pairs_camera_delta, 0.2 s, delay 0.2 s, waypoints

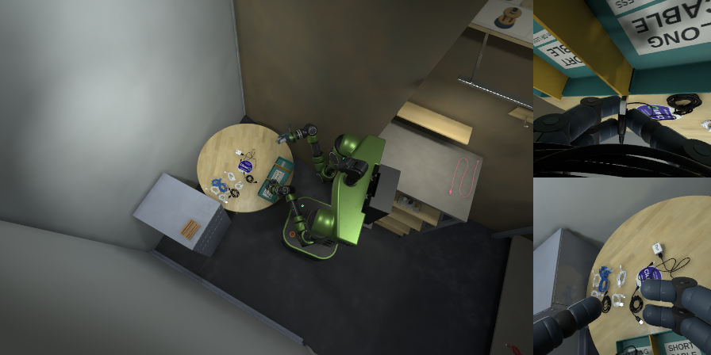R 71 -255 1780, -82 11 56, 46 -47 75, 30, tips 0 -24 129, 12 23 131, -12 23 131. L 29 38 2009, -27 -39 88, -87 49 -5, 1, tips 0 11 144, 12 -8 146, -12 -8 146. Base. Camera 1984, 1 -36 -93

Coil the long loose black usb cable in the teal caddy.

R: position x=+0 y=+0 z=+0 rotation rx=+0.4 ry=+0.0 rz=+0.1 grip=-1 thumb thumb_x=+0 thumb_y=+0 thumb_z=+1 index index_x=+0 index_y=+0 index_z=+0 middle middle_x=+0 middle_y=-1 middle_z=-1 | L: position x=-1 y=+27 z=+22 rotation rx=-17.7 ry=+7.4 rz=+5.6 grip=-1 thumb thumb_x=+0 thumb_y=-14 thumb_z=-7 index index_x=+0 index_y=+11 index_z=-5 middle middle_x=+0 middle_y=+12 middle_z=-6 | base forward=+0 left=-1 turn_left=-0.1
